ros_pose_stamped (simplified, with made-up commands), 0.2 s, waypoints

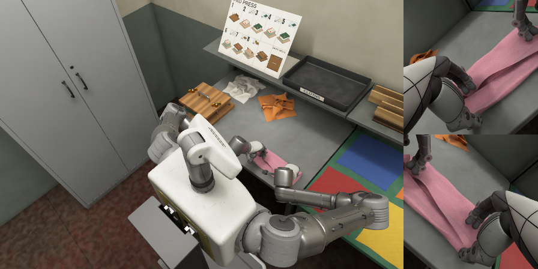R 521 -16 805, 3 1 -100, 98 17 3, 46, tips 14 20 134, 26 82 136, 7 82 135, -11 44 71. L 524 169 804, 3 -1 -100, -98 17 -3, 46, tips 14 -20 134, 25 -82 135, 7 -82 135, -11 -44 71. Base. Camera -159 -349 2050, 37 53 -76, 71 -69 -14
right_pose: {position: {x: 0.5212, y: -0.0156, z: 0.8047}, orientation: {x: 0.643, y: 0.766, z: 0.011, w: 0.008}}
right_gripper: {position: 0.0457}
right_thumb: {thumb_x: 0.0135, thumb_y: 0.0197, thumb_z: 0.1339}
right_index: {index_x: 0.0258, index_y: 0.0818, index_z: 0.1356}
right_middle: {middle_x: 0.0071, middle_y: 0.0815, middle_z: 0.1355}
right_ring: {ring_x: -0.0106, ring_y: 0.0440, ring_z: 0.0709}
left_pose: {position: {x: 0.5244, y: 0.1691, z: 0.8037}, orientation: {x: -0.643, y: 0.766, z: -0.011, w: 0.008}}
left_gripper: {position: 0.0460}
left_thumb: {thumb_x: 0.0135, thumb_y: -0.0197, thumb_z: 0.1338}
left_index: {index_x: 0.0252, index_y: -0.0819, index_z: 0.1349}
left_middle: {middle_x: 0.0071, middle_y: -0.0819, middle_z: 0.1352}
left_ring: {ring_x: -0.0105, ring_y: -0.0437, ring_z: 0.0710}
base: {forward: 0.0000, left: 0.0000, turn_left: 0.000}

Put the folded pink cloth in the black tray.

right_pose: {position: {x: 0.5207, y: -0.0153, z: 0.8018}, orientation: {x: 0.643, y: 0.766, z: 0.011, w: 0.009}}
right_gripper: {position: 0.0456}
right_thumb: {thumb_x: 0.0135, thumb_y: 0.0198, thumb_z: 0.1339}
right_index: {index_x: 0.0259, index_y: 0.0813, index_z: 0.1360}
right_middle: {middle_x: 0.0071, middle_y: 0.0817, middle_z: 0.1355}
right_ring: {ring_x: -0.0106, ring_y: 0.0439, ring_z: 0.0710}
left_pose: {position: {x: 0.5247, y: 0.1689, z: 0.8008}, orientation: {x: -0.643, y: 0.766, z: -0.011, w: 0.008}}
left_gripper: {position: 0.0456}
left_thumb: {thumb_x: 0.0132, thumb_y: -0.0197, thumb_z: 0.1338}
left_index: {index_x: 0.0252, index_y: -0.0820, index_z: 0.1349}
left_middle: {middle_x: 0.0072, middle_y: -0.0820, middle_z: 0.1351}
left_ring: {ring_x: -0.0105, ring_y: -0.0437, ring_z: 0.0711}
base: {forward: 0.0000, left: 0.0001, turn_left: 0.000}
